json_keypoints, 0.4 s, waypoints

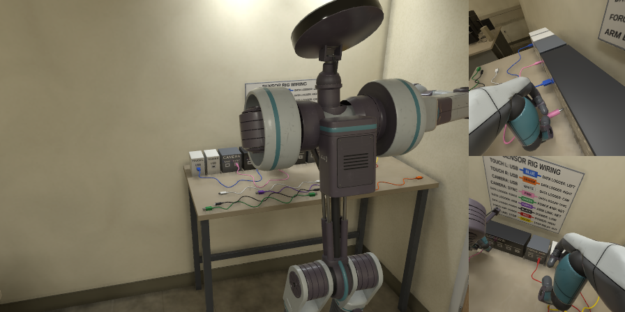R 725 -450 217, 2 27 -96, 100 -8 0, 11, tips 24 36 133, 26 80 135, 9 54 92. L 835 -147 43, 26 -18 -95, 0 -98 19, 0, tips 24 -46 133, 27 -70 135, 9 -55 79. Base. Camera -950 515 817, 91 -21 -36, -23 -97 -2
{"right": {"points": [722.3, -481.4, 332.4, 709.4, -448.3, 216.7, 740.5, -450.8, 216.7], "thumb": [24.5, 35.8, 132.9], "index": [25.9, 80.2, 135.2], "middle": [8.8, 54.4, 92.4]}, "left": {"points": [803.1, -124.7, 157.1, 834.8, -156.5, 45.4, 834.7, -136.9, 41.6], "thumb": [24.2, -45.5, 132.9], "index": [27.2, -69.5, 135.2], "middle": [8.7, -55.1, 78.8]}, "base": [0.0, 0.0, 0.000]}

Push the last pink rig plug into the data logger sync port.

{"right": {"points": [722.3, -481.5, 332.4, 709.4, -448.4, 216.7, 740.5, -450.9, 216.7], "thumb": [24.4, 34.9, 132.9], "index": [25.9, 80.7, 134.8], "middle": [8.8, 54.2, 91.8]}, "left": {"points": [807.2, -125.3, 157.4, 839.0, -157.3, 45.7, 838.9, -137.3, 41.8], "thumb": [25.1, -52.3, 129.3], "index": [28.2, -62.5, 131.3], "middle": [8.7, -55.1, 78.7]}}
